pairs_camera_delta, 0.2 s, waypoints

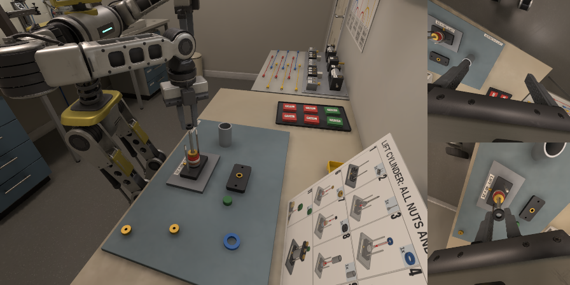R -69 -54 629, 4 80 60, 93 -25 26, 23. L -86 -359 763, 5 80 60, 7 -60 80, 110. Base. Camera 526, -5 -80 -60

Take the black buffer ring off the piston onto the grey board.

R: position x=-6 y=-6 z=-17 rotation rx=+0.2 ry=+3.0 rz=+2.2 grip=-22 | L: position x=+0 y=+0 z=+0 | base forward=+0 left=+0 turn_left=+0.0
